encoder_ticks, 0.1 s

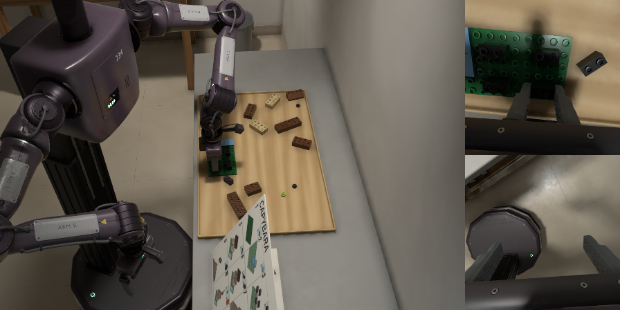R joints 52 77 -83 124 -69 -23 132, 306 -298 68, 0 0 -100, 0 -100 0, 110. L joints 69 48 -106 117 -68 -26 3, 323 169 38, 0 0 -100, 44 -90 0, 31. Torso joints 781. Base. Camera 824 -846 1286, -27 63 -73, 93 37 -3
2642,2925,1104,3457,1267,1787,3549,110,2838,2592,845,3382,1276,1747,2077,31,781,0,0,2048

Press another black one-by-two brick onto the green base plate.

2642,2925,1104,3457,1267,1787,3549,110,2834,2598,844,3382,1286,1745,2067,0,781,0,0,2048
